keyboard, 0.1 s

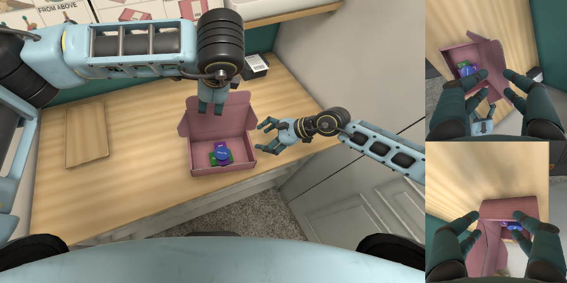R 175 552 336, -57 78 25, -17 19 -97, 54, tips 19 -35 131, 19 35 131, -19 35 131, -19 -35 131. L -4 355 339, -7 90 43, 10 -42 90, 23, tips 19 19 131, 19 -21 131, -19 -21 131, -19 22 131. Base. Head 0 60. Camera 647, 0 86 50, 100 0 0

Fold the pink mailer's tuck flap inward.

R> a1 f6 L> a1 f1 w9 q3 l1 x9 thumb 0 -2 0 index 0 1 0 middle 0 1 0 ring 0 -1 0
